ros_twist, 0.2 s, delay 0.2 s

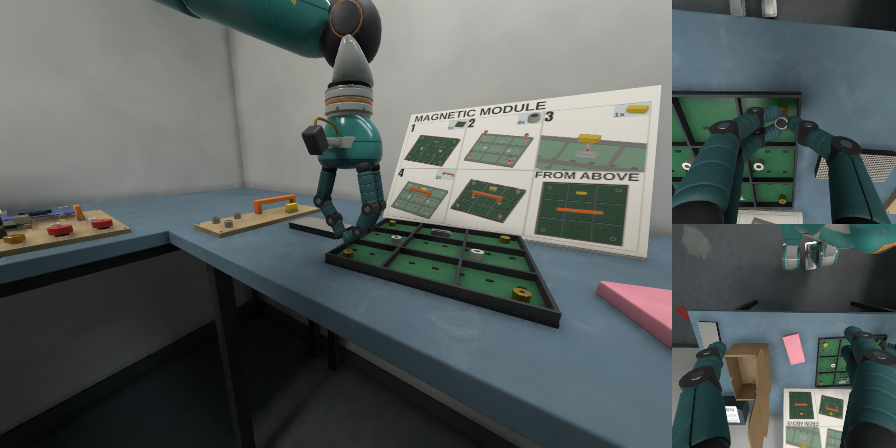R 290 -150 1085, 0 0 -100, 0 100 0, 126, tips 0 -75 146, 12 74 147, -12 74 147. L 439 202 847, 0 0 -100, 4 100 0, 4, tips 0 12 144, 12 -11 146, -12 -9 146. Base. Head 33 16. Camera 172 50 942, 81 52 -27, 54 -84 0

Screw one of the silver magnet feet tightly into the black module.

right_twist: {linear: {x: 0.000, y: 0.000, z: 0.000}, angular: {x: 0.00, y: 0.00, z: 0.00}}
right_gripper: {position: 0.126}
right_thumb: {thumb_x: 0.000, thumb_y: 0.000, thumb_z: 0.000}
right_index: {index_x: 0.000, index_y: 0.000, index_z: 0.000}
right_middle: {middle_x: 0.000, middle_y: 0.000, middle_z: 0.000}
left_twist: {linear: {x: -0.001, y: 0.000, z: -0.024}, angular: {x: 0.00, y: 0.00, z: 0.00}}
left_gripper: {position: 0.000}
left_thumb: {thumb_x: 0.000, thumb_y: 0.000, thumb_z: 0.000}
left_index: {index_x: 0.000, index_y: 0.000, index_z: 0.000}
left_middle: {middle_x: 0.000, middle_y: 0.000, middle_z: 0.000}
cmd_vel: {linear: {x: 0.000, y: 0.000}, angular: {z: 0.00}}
head: {pan: 0.00, tilt: 0.00}
